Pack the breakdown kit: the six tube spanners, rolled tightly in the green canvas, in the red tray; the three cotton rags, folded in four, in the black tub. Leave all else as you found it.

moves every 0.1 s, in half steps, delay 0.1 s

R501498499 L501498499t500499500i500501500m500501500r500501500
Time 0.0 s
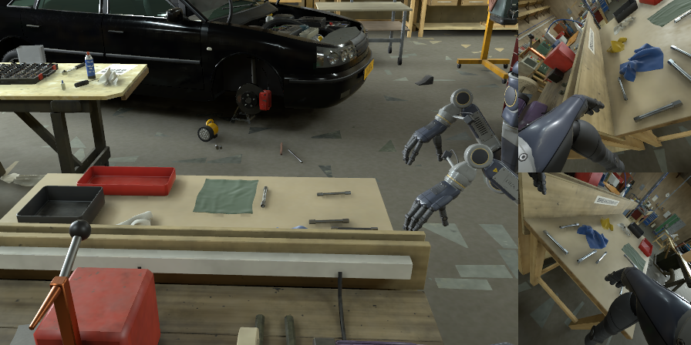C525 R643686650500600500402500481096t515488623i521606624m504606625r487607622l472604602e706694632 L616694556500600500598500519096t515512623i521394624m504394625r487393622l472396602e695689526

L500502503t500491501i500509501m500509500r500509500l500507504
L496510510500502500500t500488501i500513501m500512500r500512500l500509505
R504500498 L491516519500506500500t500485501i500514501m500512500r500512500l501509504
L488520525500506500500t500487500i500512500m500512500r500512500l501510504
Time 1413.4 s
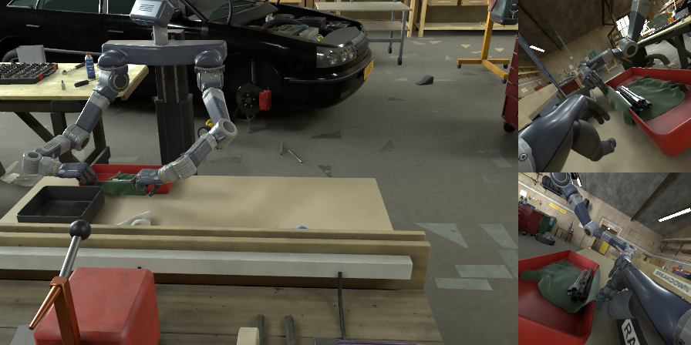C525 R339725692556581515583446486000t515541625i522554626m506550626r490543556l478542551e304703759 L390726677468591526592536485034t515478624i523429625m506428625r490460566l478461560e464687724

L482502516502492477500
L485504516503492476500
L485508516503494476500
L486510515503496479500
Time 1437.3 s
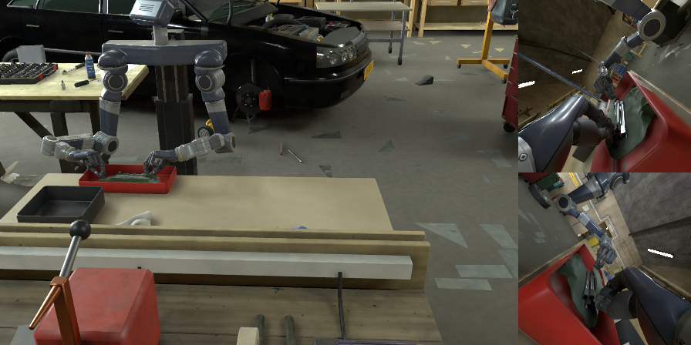C525 R340724711552576461584446507000t515541625i522553626m506549626r490543556l478542551e325721789 L389723709443575467582554483000t515458625i526452625m507449626r490457556l478458551e461723787

hold
hold
hold
hold
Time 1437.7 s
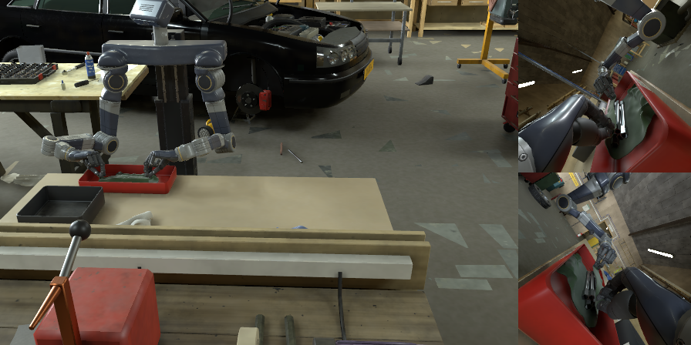C525 R340724711552576461584446507000t515541625i522553626m506549626r490543556l478542551e325721789 L389723709443575467582554484000t515458625i526452625m507449626r490457556l478458551e461723787

hold
hold
hold
R506498503 L494498503
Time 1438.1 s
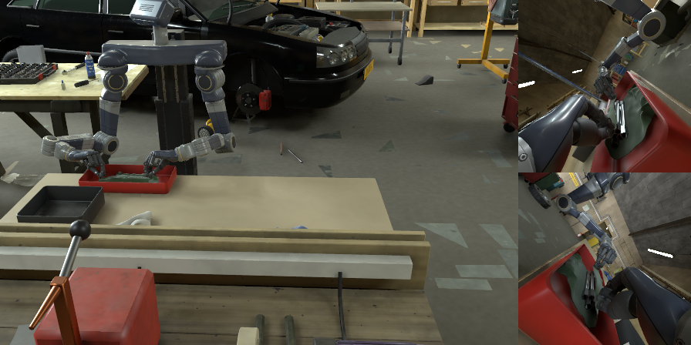C525 R340724711552576460584446507000t515541625i522553626m506549626r490543556l478542551e325721789 L390723709443575467582554484000t515458625i526452625m507449626r490457556l478458551e461723787

R510496501499500499500t502521491i499490496m499491494r500499501l500500501 L490496505t502479491i495508496m498509494r500501501l501501501
R510494501t501503497i501503499m500504498r500500504l500499503 L492494506t501497497i498495500m499496498r500502503l501502504
R507494501t500488499i501512499m500516499r500499506l500499505 L493494505t500513499i499485500m500486499r500503506l500501505
R506496503t500484500i501514500m500517500r500498508l501498507 L494496503t501517500i501483500m500484500r500502508l501502507
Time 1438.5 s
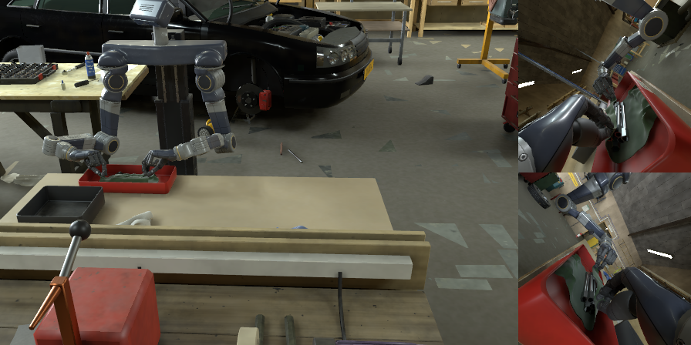C525 R342723711553575460583445507001t516540624i523557625m506555625r490542560l478541554e326721789 L387723709444575467582554484000t515459624i524445625m506444625r490459560l478460554e461722787

R506496503t499484500i500512500m500515500 L496496502t500518501i499484500m500486501l500501505
R506496503503500500500t500493500i500505500m500505500l501499503 L497496503501502501500t500508500i499493500m500495500r500499503l501501503
R509496502i500501500r500500501 L496498504t500502500i499499500r500500501l500500501
R507498501504500501500r500500501 L496500504506502500500t500499500m500501500r500500501
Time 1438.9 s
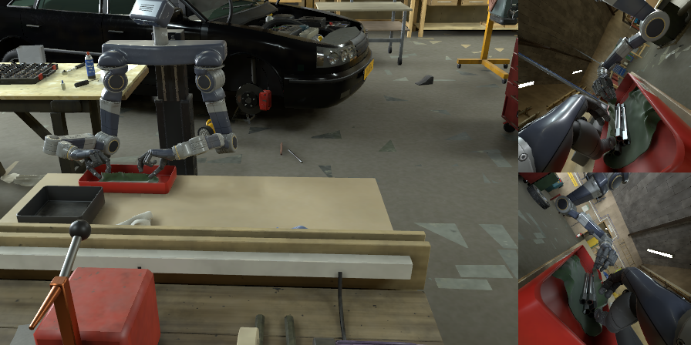C525 R343723711553576461583445506027t515526624i524568625m506568625r490540565l479539559e326721789 L386722709443575468582555483028t515475624i523432625m506432625r490460565l479461559e462722785

R506500503507498501500 L496500504508502500500
R506500503510498501500 L496502504510502498500
R504502501511498500500 L497504506510502498500
R503502503511496500500 L499504504510502498500
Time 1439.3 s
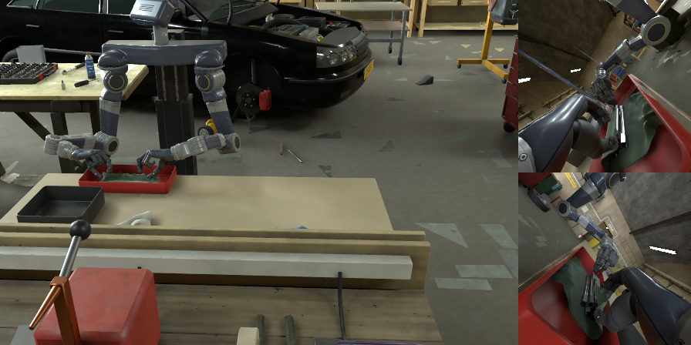C525 R344723711553578467584445504027t515526624i524568625m506568625r490540566l479539559e325721788 L385723710443578474582555486026t515474624i523433625m506432625r490460566l479461560e466721782

R503502503510496501500e481494496 L499504504510502498500
R503502503510498501500 L499506504510502498500
R503500503508498500500 L499504504508502500500
R503500503506498500500 L499502504506502500500
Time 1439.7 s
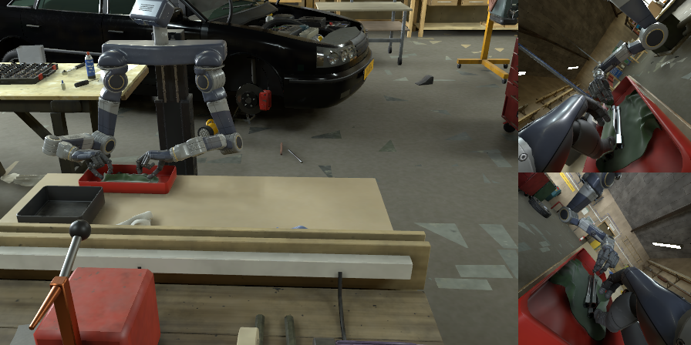C525 R345724712553581475584445501027t515526624i524568625m506568625r490540566l479539559e322720787 L385724711444581481583555489026t515474624i523433625m506432625r490460566l479461560e468720779

R503500503 L500502503503502500500
R501500501501500501500
hold
L501498501500500500500
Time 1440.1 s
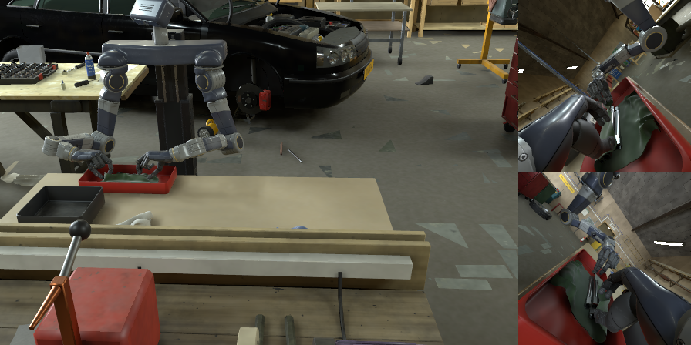C525 R345724712553581476584446501027t515526624i524568625m506568625r490540566l479539559e321720787 L385724711444581483583555489026t515474624i523433625m506432625r490460566l479461560e469720778

hold
hold
L500500503
hold
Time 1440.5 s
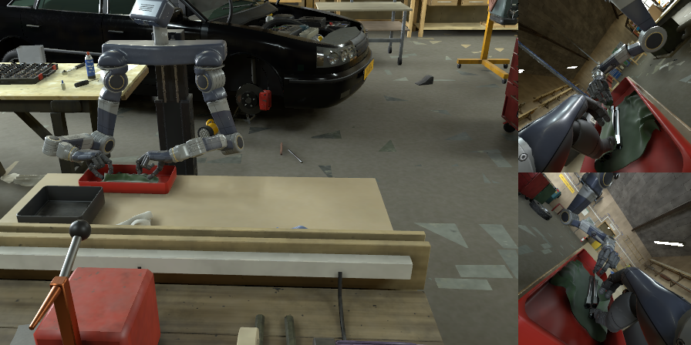C525 R345724712553581476584446501027t515526624i524568625m506568625r490540566l479539559e321720787 L385724711444581483583555489026t515474624i523433625m506432625r490460566l479461560e469720778

hold
hold
hold
hold
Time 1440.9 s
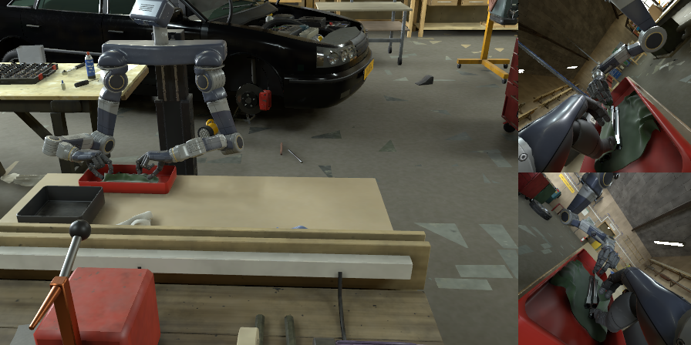C525 R345724712553581476584446501027t515526624i524568625m506568625r490540566l479539559e321720787 L385724711444581483583555489026t515474624i523433625m506432625r490460566l479461560e469720778

hold
hold
hold
hold
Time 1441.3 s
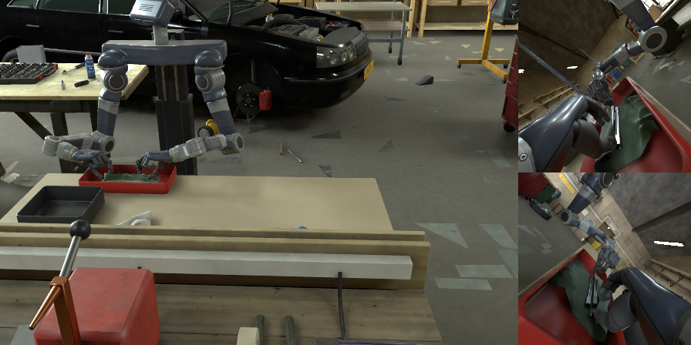C525 R345724712553581476584446501027t515526624i524568625m506568625r490540566l479539559e321720787 L385724711444581483583555489026t515474624i523433625m506432625r490460566l479461560e469720778

hold
hold
hold
hold
